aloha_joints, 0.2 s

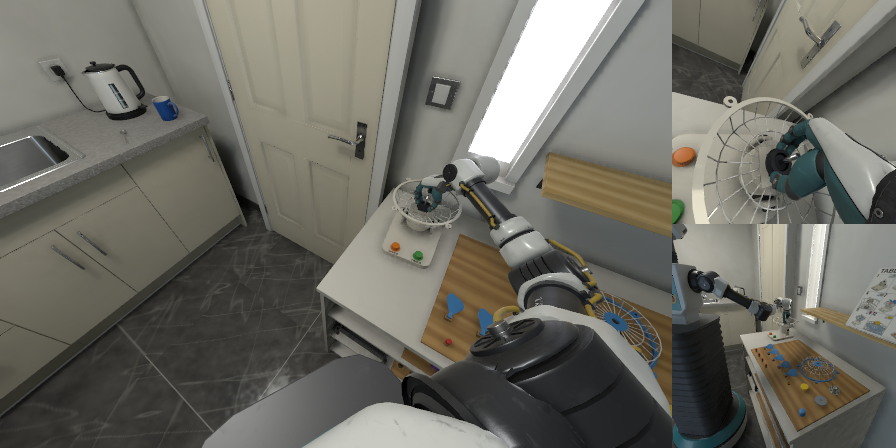R joints 14 57 79 64 -61 -15, 473 -579 142, 0 -1 -100, 100 6 0, 33, tips 15 24 124, 25 71 126, 6 73 125, -9 41 57, -21 41 52. Torso joints 385. Base. Head -26 47. Camera 70 -40 705, 60 -30 -74, -44 -90 0
[0.249, 1.000, 1.371, 1.120, -1.067, -0.266, 0.35, 0.015, 0.024, 0.124, 0.025, 0.071, 0.126, 0.006, 0.073, 0.125, -0.009, 0.041, 0.057, -0.021, 0.041, 0.052, 0.385, 0.000, 0.000, 0.000, -0.455, 0.822]

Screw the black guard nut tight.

[0.168, 0.958, 1.498, 0.765, -1.061, 0.296, 0.19, 0.016, 0.038, 0.121, 0.023, 0.062, 0.124, 0.006, 0.064, 0.123, -0.010, 0.042, 0.056, -0.021, 0.042, 0.051, 0.384, 0.000, 0.000, 0.000, -0.455, 0.821]
